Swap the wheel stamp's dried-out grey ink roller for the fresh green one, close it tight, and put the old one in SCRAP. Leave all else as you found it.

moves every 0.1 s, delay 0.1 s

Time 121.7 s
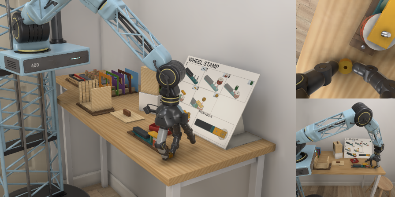C517 R518646564500600500556500583022t500476675i530612667m500522678r470615665e436502598

R495471519i500493504r500492505
R492470529i500493504r500492505e489467514
R488475534500500500500i500493504e488467515
R484483531i500494503r500494503e489472514
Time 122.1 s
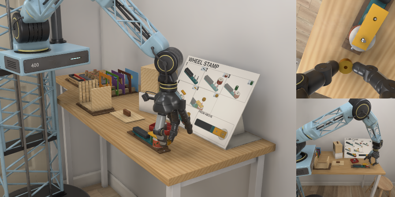C517 R516634573500600500556500583022t500476675i530604672m500522678r470605671e432489604

R485492524i500495503
R489498516i500496502r500496502
R494500507i500496502r500496502
hold
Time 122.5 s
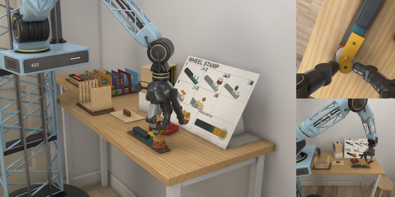C517 R510631582500600499556500583022t500476675i530598675m500522678r470600674e430483607

hold
Ri500498500m500488496r500497501
hold
hold
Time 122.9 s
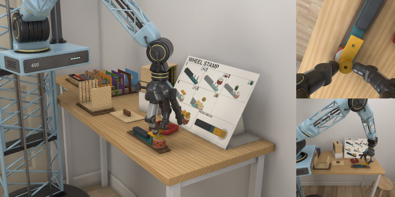C517 R510631582500600500556500583022t500476675i530595676m500522678r470595676e430483607

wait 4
R500501500
R500502500
R500503500
R500502500
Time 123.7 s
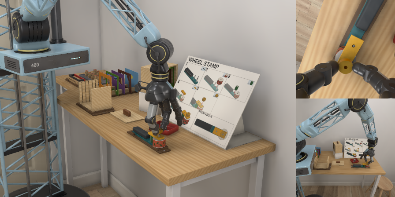C517 R510632582500600500556500583022t500476675i530595676m500522678r470595676e430484607

R500502500
R500502500
R500502500
R500502500
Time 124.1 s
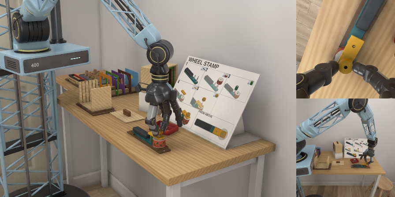C517 R510633582500600500556500583022t500476675i530595676m500522678r470595676e430484607

R499503500
R499503500
hold
hold
